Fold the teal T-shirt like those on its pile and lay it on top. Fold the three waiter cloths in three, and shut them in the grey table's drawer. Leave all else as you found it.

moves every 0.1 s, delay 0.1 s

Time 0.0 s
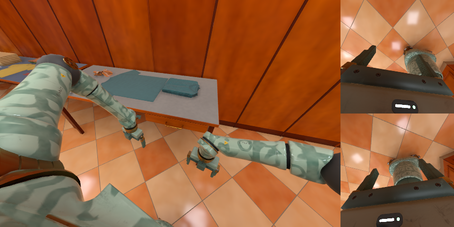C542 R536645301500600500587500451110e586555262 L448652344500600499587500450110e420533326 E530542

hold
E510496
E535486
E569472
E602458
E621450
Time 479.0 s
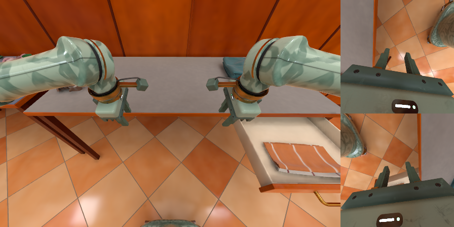C548 R547576308500598521500479598044e615533275 L462577308501598521500521402042e392535282 E500548

B502502500
B504505500
B506510500
B508513500
B511516500
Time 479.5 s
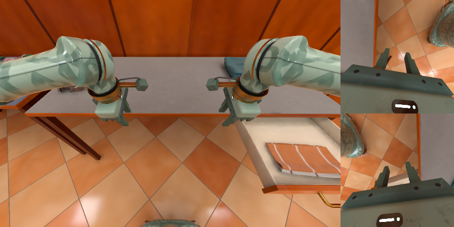C548 R547576308500598521500479598044e614533276 L462577308500598521500521402042e391535283 E500548

B513520500
B515523500
B517526500
B518528500
B520530500
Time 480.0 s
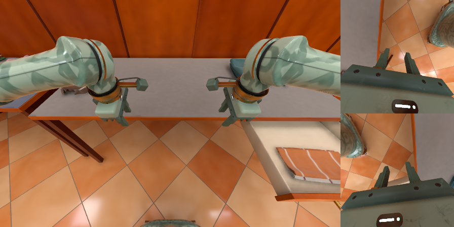C548 R547576308500598521500479598044e614533276 L462576308500598521500521402042e390535284 E500548

B521532500
B523534500
B523536500
B524537500
B524537500
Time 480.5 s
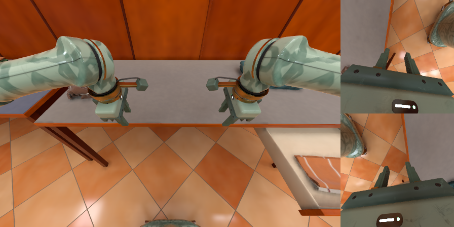C548 R547576308500598521500479598044e613533276 L462577308500598521500521402042e390535284 E500548

B525537500
B525538500
B525538499
B524537499
B523536500
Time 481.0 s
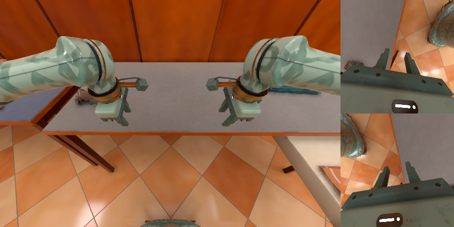C548 R547576308500598521500479598044e614533276 L462577308500598521500521402042e390535284 E500548

B522534500
B521533500
B520531500
B519529500
B517526500
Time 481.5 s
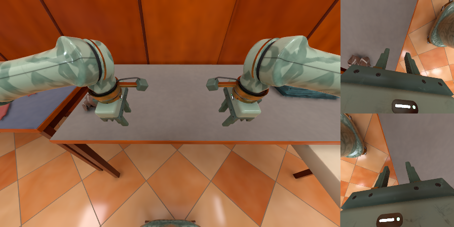C548 R547576308500598521500479598044e614533276 L462577308500598521500521402042e391535283 E500548

B515523500
B513520500
B511517500
B509514500
B507510500
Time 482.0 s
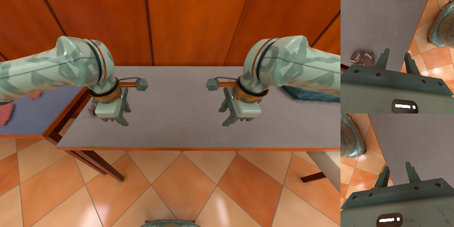C548 R547576308500598521500479598044e615533275 L462577308500598521500521402042e391535283 E500548

B505507500
hold
hold
hold
hold
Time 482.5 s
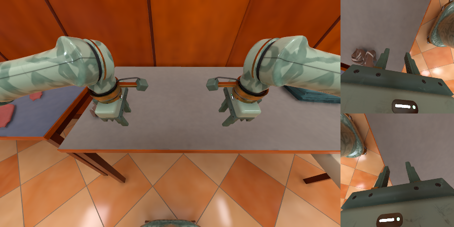C548 R547576308500598521500479598044e615533275 L462577308500598521500521402042e392535282 E500548

hold
L496500502500497499500
L492500505500493499500
L489501507500490498500
L488501508500489498500
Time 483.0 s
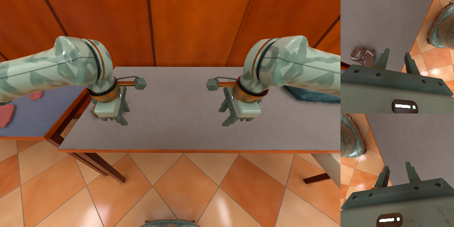C548 R547576308500598521500479598044e615533275 L459577310500598521506521402042e390535281 E500548

L486501508500488498500
L485501509500487497500
L484501511500486497500
L482502512500485497500
L481502513500483497500
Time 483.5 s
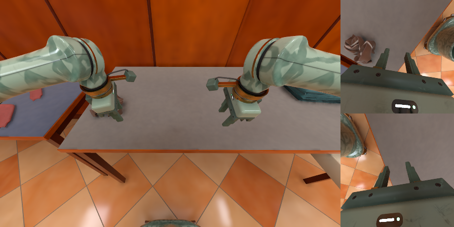C548 R547576308500598521500479598044e615533275 L452578315500598520530519407042e386536277 E500548

L480502513500482497500
L479502513500482496500
L479502513500481496500
L478502514500481496500
L478502515500481497500
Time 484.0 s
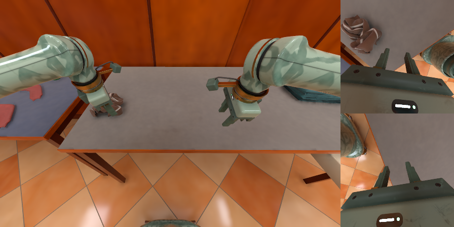C548 R547576308500598521500479598044e615533275 L441579322500598520560516422042e381537273 E500548

L478502515499480496500
L478502515500480496500
L478502514500481496500
L478502514500481497500
L479502514500481497500
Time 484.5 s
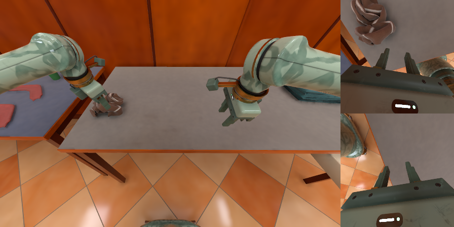C548 R547576308500598521500479598044e615533275 L430580330500598518584510447042e379537270 E500548

L480501513500482497500
L481501512500483497500
L482501512500484497500
L483502511500485497500
L484502510500486497500
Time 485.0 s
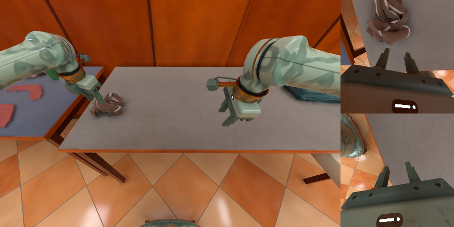C548 R547576308500598521500479598044e615533275 L420582337500598517597505476042e379537269 E500548

L486501509500488498500
L488501508500489498500
L489500507501490498500
L491500506501492499500
L494500503500495499500
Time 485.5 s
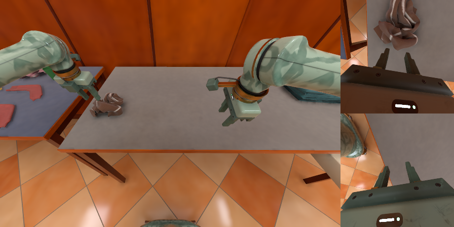C548 R547576308500598521500479598044e615533275 L413582342500598517600500497042e379537270 E500548

hold
hold
hold
L501499498501502502500
L502500496501505504500
